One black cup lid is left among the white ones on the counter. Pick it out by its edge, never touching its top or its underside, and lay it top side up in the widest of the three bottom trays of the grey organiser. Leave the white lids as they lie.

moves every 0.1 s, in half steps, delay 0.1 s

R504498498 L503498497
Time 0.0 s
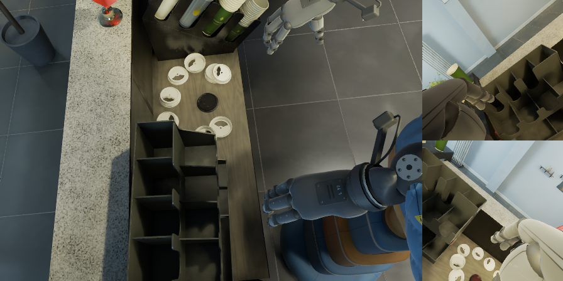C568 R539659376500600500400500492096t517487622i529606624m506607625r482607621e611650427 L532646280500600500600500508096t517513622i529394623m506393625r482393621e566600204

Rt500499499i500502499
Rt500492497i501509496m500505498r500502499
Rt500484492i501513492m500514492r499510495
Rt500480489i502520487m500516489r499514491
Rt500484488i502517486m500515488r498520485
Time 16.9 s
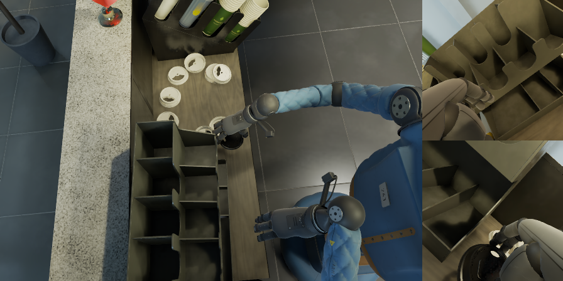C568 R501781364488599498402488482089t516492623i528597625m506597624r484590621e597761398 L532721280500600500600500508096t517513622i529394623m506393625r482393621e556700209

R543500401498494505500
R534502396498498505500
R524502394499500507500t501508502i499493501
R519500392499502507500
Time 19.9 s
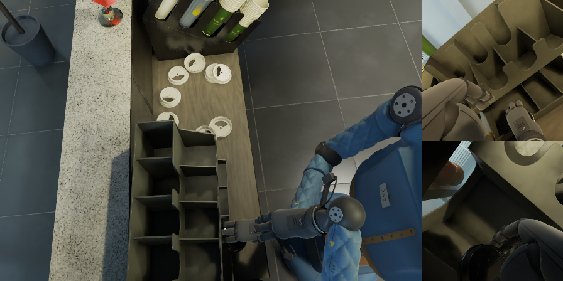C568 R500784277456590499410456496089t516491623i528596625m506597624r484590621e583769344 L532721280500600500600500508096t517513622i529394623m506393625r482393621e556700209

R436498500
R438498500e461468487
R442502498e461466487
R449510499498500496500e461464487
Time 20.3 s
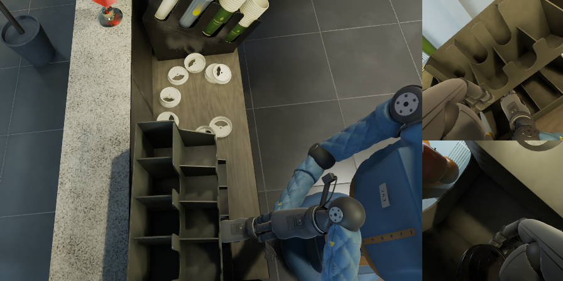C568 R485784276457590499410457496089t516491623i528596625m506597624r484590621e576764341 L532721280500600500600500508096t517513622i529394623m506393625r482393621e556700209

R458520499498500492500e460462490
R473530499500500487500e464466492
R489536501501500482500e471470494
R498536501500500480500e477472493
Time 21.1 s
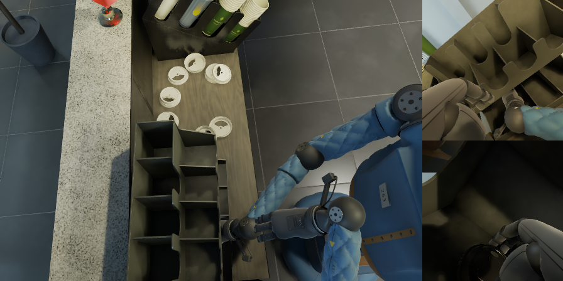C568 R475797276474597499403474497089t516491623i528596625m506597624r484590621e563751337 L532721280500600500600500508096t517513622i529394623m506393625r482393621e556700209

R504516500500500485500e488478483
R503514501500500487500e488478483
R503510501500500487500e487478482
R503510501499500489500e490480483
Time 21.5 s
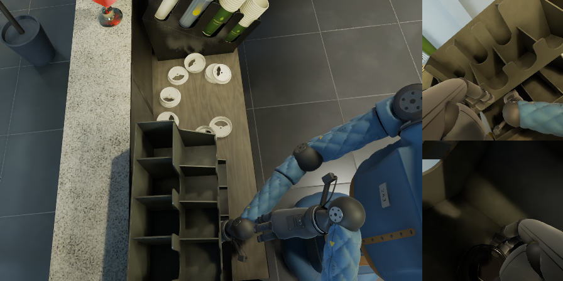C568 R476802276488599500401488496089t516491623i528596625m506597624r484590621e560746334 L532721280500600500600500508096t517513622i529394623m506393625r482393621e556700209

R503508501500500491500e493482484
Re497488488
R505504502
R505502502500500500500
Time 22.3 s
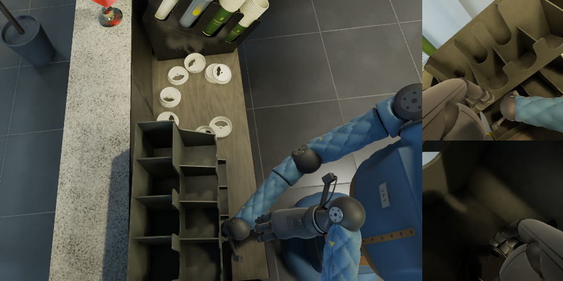C568 R476803276496600500400496496089t516491623i528596625m506597624r484590621e559742332 L532721280500600500600500508096t517513622i529394623m506393625r482393621e556700209

hold
hold
hold
Rt500505501i500496500m500499500
Rt500501500i500499500
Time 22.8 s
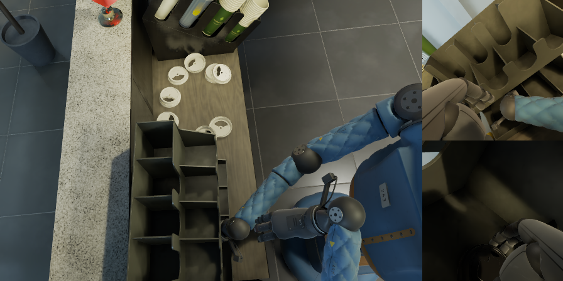C568 R476803276496600500400496496089t516491623i528596625m506597624r484590621e559742332 L532721280500600500600500508096t517513622i529394623m506393625r482393621e556700209

Rt500499500i500501500m500501500r500501500
Rt500499500i500502500m500502500r500502500
Rt500499500i500502500m500503500r500503500
Rt500498499i500502500m500503500r500503500
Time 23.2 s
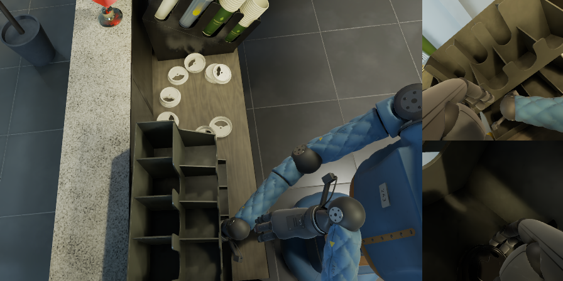C568 R476803276496600500400496496091t516490622i528597624m506598624r484590621e559742332 L532721280500600500600500508096t517513622i529394623m506393625r482393621e556700209

Rt501494498i500505500m500508500r499509500
Rt501494498i501505500r499513500
Rt501496499i501505499r499511500
Rt500501500r499507500
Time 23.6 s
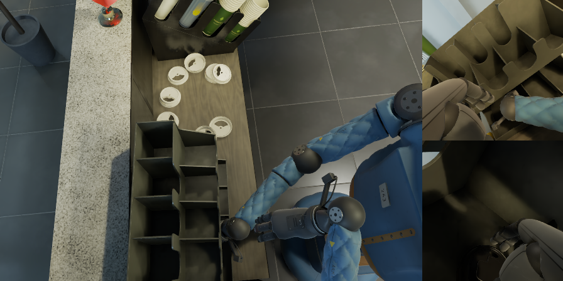C568 R476803276496600500400496496096t516485621i529604624m506605624r483600621e559742332 L532721280500600500600500508096t517513622i529394623m506393625r482393621e556700209

R503494501499500503500t500503501
R503490503500500509500
R505484502500500513500e497506521
R505476502499500518500e495502527
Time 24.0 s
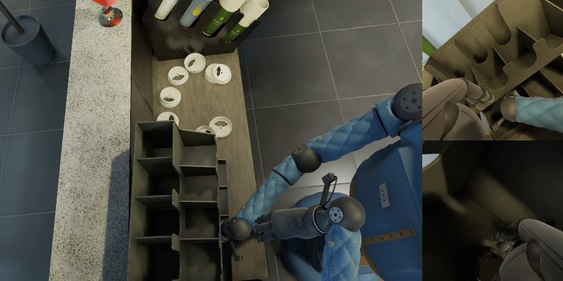C568 R476803276493600500400493496096t517486621i529606624m506607624r482607621e559743333 L532721280500600500600500508096t517513622i529394623m506393625r482393621e556700209

R503470501500500520500e496504526
R503470501498500521500e501508522
R500466500499500522500e503508521
R500456500500500524500
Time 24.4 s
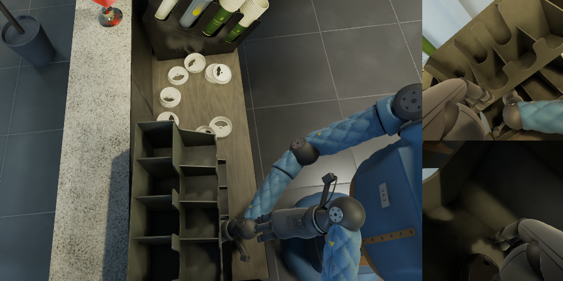C568 R476797276479598499402479496096t517487622i529606624m506607624r482607621e558745340 L532721280500600500600500508096t517513622i529394623m506393625r482393621e556700209

R508452503500500524500
R521448502498500525500
R538452502498500521500
R562468505
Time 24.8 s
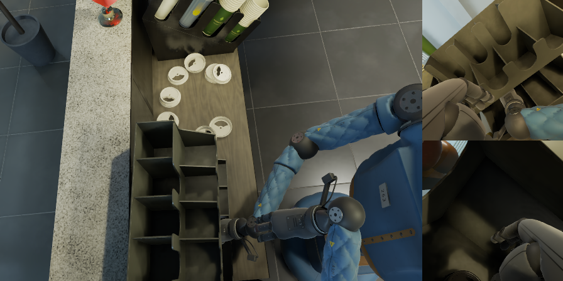C568 R477787276461592498408461497096t517487622i529606624m506607624r482607621e559748346 L532721280500600500600500508096t517513622i529394623m506393625r482393621e556700209

R581486509501500497500e514518535
R593494517502500490500e516518539
R597496519501500488500e519520537
R592498519501500488500e527528530
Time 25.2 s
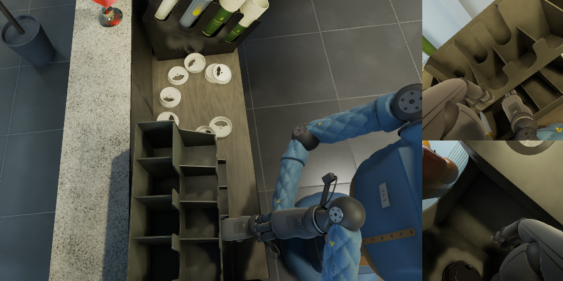C568 R490783277458591498409458497096t517487622i529606623m506607624r482607621e563752354 L532721280500600500600500508096t517513622i529394623m506393625r482393621e556700209

R581498518501500488500e527526521
R559498515502500490500
R539498509501500493500
R521500503
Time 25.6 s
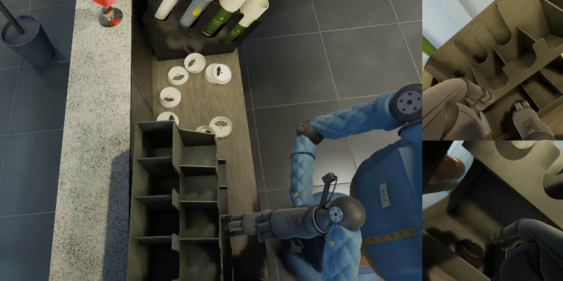C568 R508782282465594498406465497096t517487622i529606624m506607624r482607621e568757360 L532721280500600500600500508096t517513622i529394623m506393625r482393621e556700209

hold
R500498500502500499500
hold
hold
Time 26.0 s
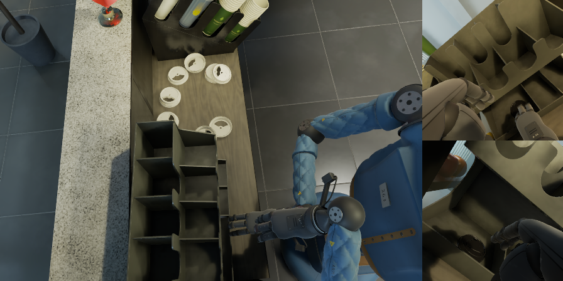C568 R512783282467595498406467496096t517487622i529606624m506607624r482607621e569758360 L532721280500600500600500508096t517513622i529394623m506393625r482393621e556700209

hold
hold
hold
hold
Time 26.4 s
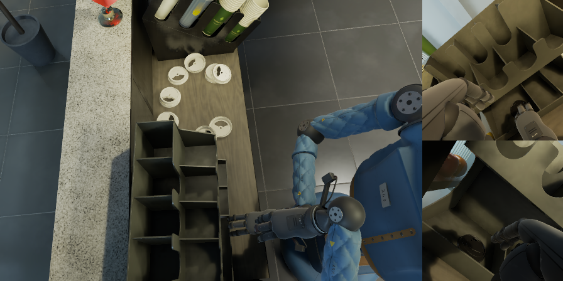C568 R512783282468595499405468496096t517487622i529606624m506607624r482607621e569758360 L532721280500600500600500508096t517513622i529394623m506393625r482393621e556700209

hold
hold
hold
hold
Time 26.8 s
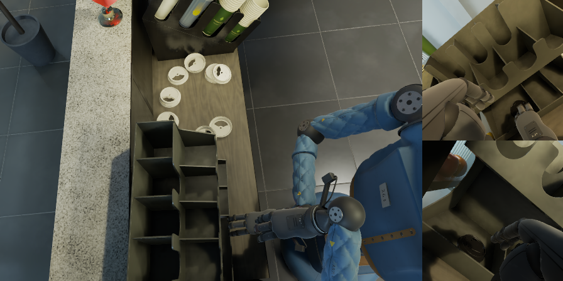C568 R512783282468595499405468496096t517487622i529606624m506607624r482607621e569758360 L532721280500600500600500508096t517513622i529394623m506393625r482393621e556700209

done
